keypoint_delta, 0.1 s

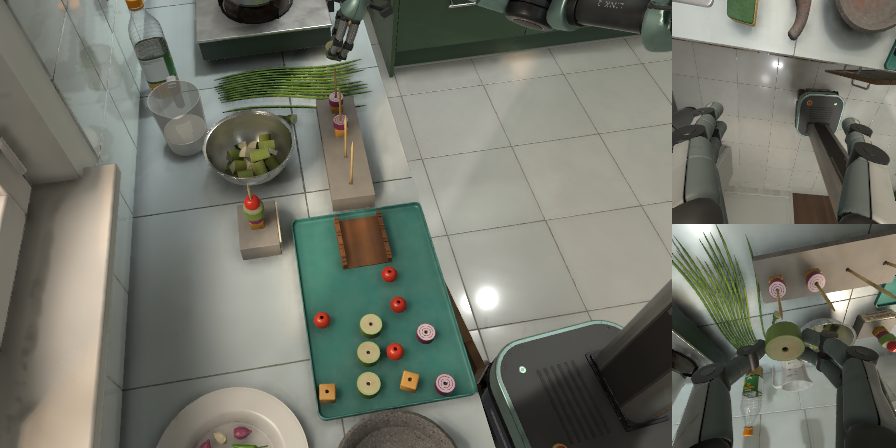R -24 778 1005, -37 93 -7, 4 -5 -100, 35, tips 0 -26 145, 12 27 146, -12 26 146. L 361 735 29, 0 100 0, -25 0 97, 126, tips 0 75 145, 12 -74 147, -12 -74 147. Base. Camera 1014, -2 82 57, 100 3 0

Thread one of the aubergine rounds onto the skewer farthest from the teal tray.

R498512499504500487502502516t500514496i500490497m500490497 L500500500 B500500500
